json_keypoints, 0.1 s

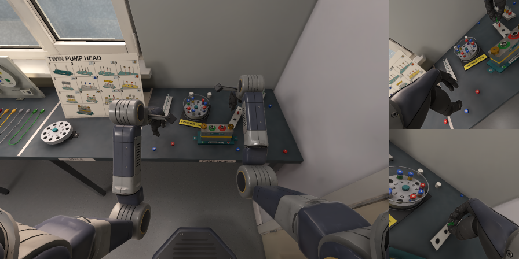R 661 -178 104, 1 0 -100, 100 -9 1, 2, tips 15 37 124, 24 54 126, 6 54 125, -10 41 61, -21 40 55. L 503 140 133, -1 1 -100, -99 13 1, 31, tips 15 -24 124, 24 -70 125, 6 -70 125, -10 -40 66, -22 -39 59. Base. Head 0 52. Camera 109 0 637, 61 0 -79, 0 -100 0
{"right": {"points": [660.4, -178.0, 223.9, 650.4, -177.2, 103.8, 671.9, -179.2, 103.9], "thumb": [14.7, 37.4, 124.2], "index": [24.1, 53.7, 125.6], "middle": [6.4, 54.2, 125.2], "ring": [-10.0, 40.9, 61.2], "little": [-21.4, 40.1, 55.3]}, "left": {"points": [504.0, 139.6, 252.9, 477.6, 143.8, 133.2, 527.8, 137.0, 132.7], "thumb": [15.2, -24.1, 124.4], "index": [23.9, -69.7, 125.4], "middle": [6.5, -69.7, 125.0], "ring": [-9.6, -40.5, 65.9], "little": [-21.5, -38.8, 59.4]}, "base": [0.0, 0.0, 0.000], "head": [0.001, 0.907]}

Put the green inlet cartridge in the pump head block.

{"right": {"points": [624.4, -145.0, 237.2, 614.0, -144.6, 117.2, 633.9, -145.9, 117.1], "thumb": [15.5, 42.8, 122.5], "index": [23.1, 49.9, 124.3], "middle": [6.3, 52.1, 124.3], "ring": [-10.1, 41.1, 61.6], "little": [-21.1, 40.1, 55.2]}, "left": {"points": [503.8, 139.7, 252.9, 477.4, 143.9, 133.2, 528.0, 137.1, 132.7], "thumb": [15.5, -23.9, 124.2], "index": [24.0, -70.0, 125.7], "middle": [6.5, -69.6, 124.9], "ring": [-10.2, -39.8, 65.6], "little": [-21.3, -38.8, 59.4]}, "base": [0.0, -0.1, 0.000]}
